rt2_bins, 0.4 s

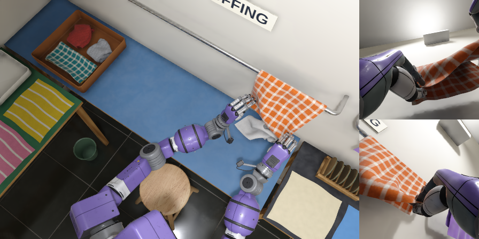R 846 96 1109, 91 33 -27, 25 9 96, 0, tips 15 39 125, 21 50 126, 5 49 126, -13 47 121. L 816 280 1087, 94 4 34, 34 2 -94, 4, tips 15 -33 125, 21 -54 126, 4 -51 126, -12 -55 122. Base. Camera 336 1 2126, 17 31 -93, 89 -46 1

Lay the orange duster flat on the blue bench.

0 128 128 128 128 128 128 255 128 128 128 128 128 128 128 128 128 128 128 128 128 128 126 128 128 128 255 128 123 128 128 131 127 128 129 127 128 132 128 128 128 128
